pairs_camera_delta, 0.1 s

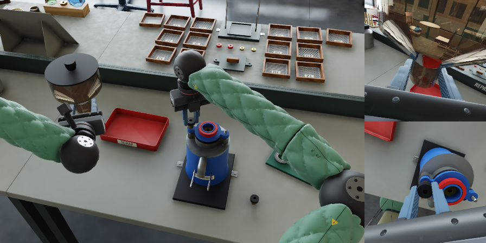R 27 -5 1070, 3 69 72, 95 -23 18, 25. L -277 -45 953, -19 -58 79, 98 -17 11, 47. Base. Camera 1016, -4 -69 -72

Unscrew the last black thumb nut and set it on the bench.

R: position x=+0 y=+0 z=+0 rotation rx=+0.0 ry=+0.5 rz=+0.6 grip=+12 | L: position x=+0 y=+0 z=+0 rotation rx=+0.1 ry=+0.0 rz=+0.0 grip=-10 | base forward=+0 left=+0 turn_left=+0.0
